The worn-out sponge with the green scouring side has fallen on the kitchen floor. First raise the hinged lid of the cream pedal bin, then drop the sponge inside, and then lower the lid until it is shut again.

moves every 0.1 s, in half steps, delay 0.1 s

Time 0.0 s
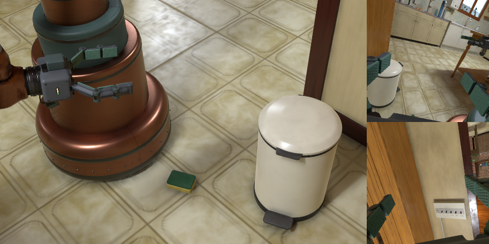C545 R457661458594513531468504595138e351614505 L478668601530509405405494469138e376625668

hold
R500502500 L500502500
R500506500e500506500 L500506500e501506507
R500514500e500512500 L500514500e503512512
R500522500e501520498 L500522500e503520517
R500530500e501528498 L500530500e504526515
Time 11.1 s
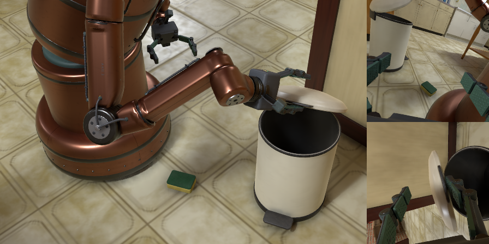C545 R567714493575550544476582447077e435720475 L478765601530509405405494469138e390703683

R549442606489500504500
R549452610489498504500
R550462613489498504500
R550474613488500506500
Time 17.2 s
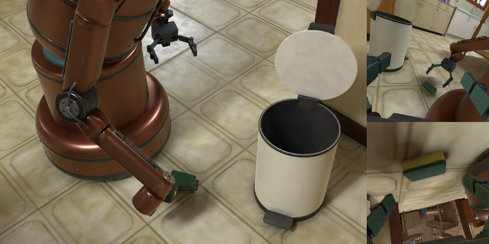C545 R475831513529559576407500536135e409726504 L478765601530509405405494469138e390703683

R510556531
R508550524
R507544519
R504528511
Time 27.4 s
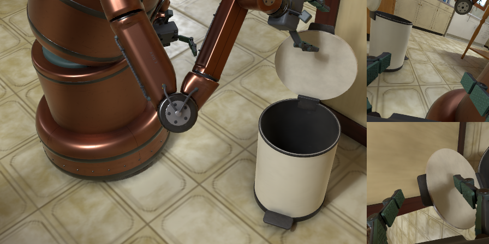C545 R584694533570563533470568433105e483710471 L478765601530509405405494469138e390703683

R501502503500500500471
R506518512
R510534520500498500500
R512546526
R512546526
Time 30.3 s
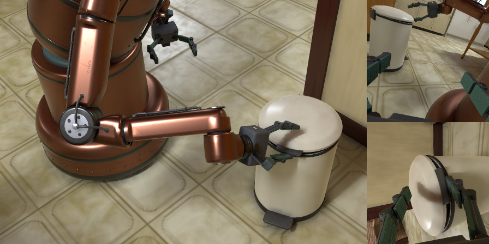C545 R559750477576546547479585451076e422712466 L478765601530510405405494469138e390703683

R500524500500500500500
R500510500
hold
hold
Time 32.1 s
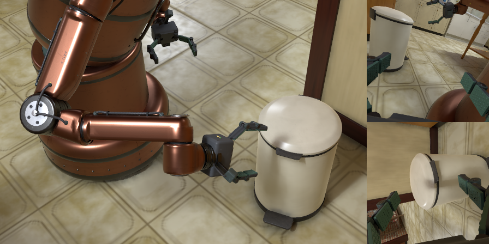C545 R535740462576546546478585451120e402700464 L478765601530509405405494469138e390703683

hold
hold
hold
hold
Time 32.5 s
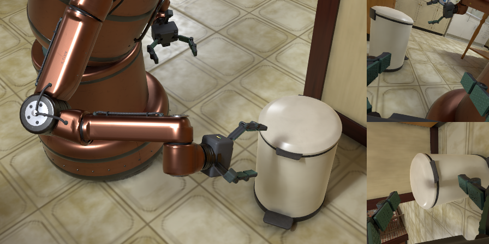C545 R535740461576546546479585451120e402700464 L478765601530509405405494469138e390703683

hold
hold
hold
hold
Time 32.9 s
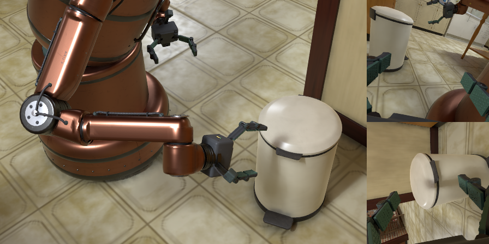C545 R535740461576546546479585451120e402700464 L478765601530509405405494469138e390703683

done
